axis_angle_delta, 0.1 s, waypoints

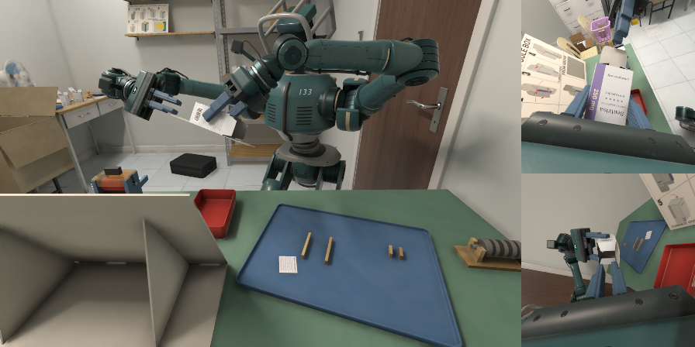R 551 -120 296, -2 98 -21, 58 -16 -80, 13. L 546 6 278, 37 -68 -63, -90 -10 -42, 59. Base. Camera 1014 382 424, -78 -44 -44, -48 88 -3

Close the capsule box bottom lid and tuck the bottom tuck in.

right position: 0.7 0.5 -1.7; rotation: -0.18 0.94 -0.30 7.8
left position: 0.0 0.0 0.0; rotation: -0.87 0.48 -0.05 0.6; gripper: 5.3
base: 0.1 0.0 0.0
